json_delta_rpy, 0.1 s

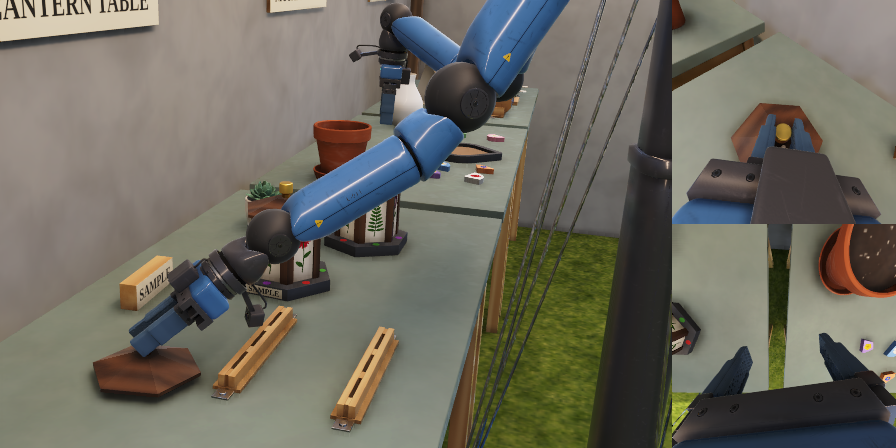R 408 -490 215, 5 -4 -100, 9 -99 5, 94. L 653 477 58, 73 33 -60, 42 -91 1, 23. Base. Camera 279 1402 538, 12 -94 -30, -99 -14 4

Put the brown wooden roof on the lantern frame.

{"left": {"position": {"x": 0.2, "y": 0.0, "z": 6.5}, "grip": 0.00}}
